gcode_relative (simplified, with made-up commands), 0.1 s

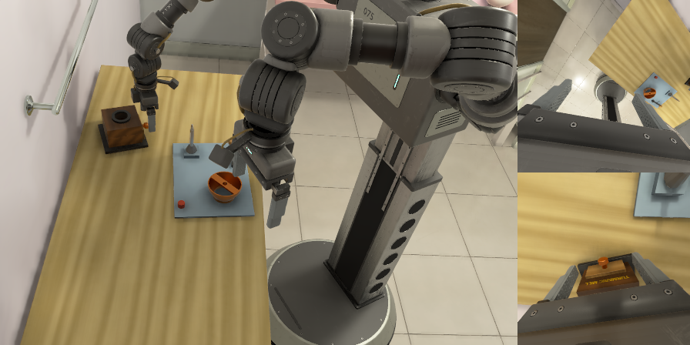R 491 -533 68, -1 0 -100, 12 99 0, 98. L 582 252 553, 0 0 -100, 0 -100 0, 110. Base. Camera 921 727 1194, -41 -57 -71, -87 48 11

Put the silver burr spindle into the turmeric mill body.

T1 G91 G1 X-9.8 Y10.8 Z15.1 A0.0 B-0.1 C2.9 S57.9
